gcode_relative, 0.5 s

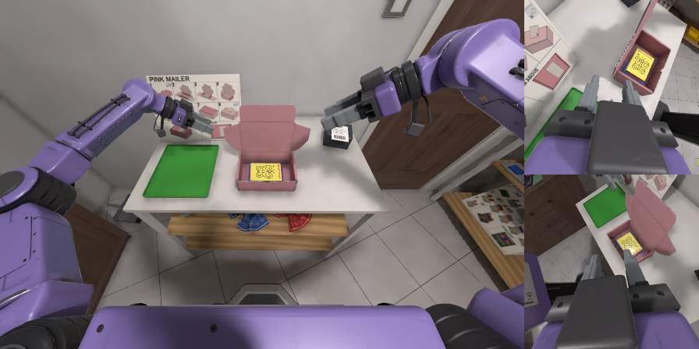R 474 -155 376, 24 72 -65, 93 -37 -7, 43. L 666 199 211, 23 -72 -66, -93 -37 8, 44. Base. Head 0 52. Camera 125 0 611, 61 0 -79, 0 -100 0

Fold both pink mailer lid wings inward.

T1 G91 G1 X36.2 Y-15.9 Z-31.1
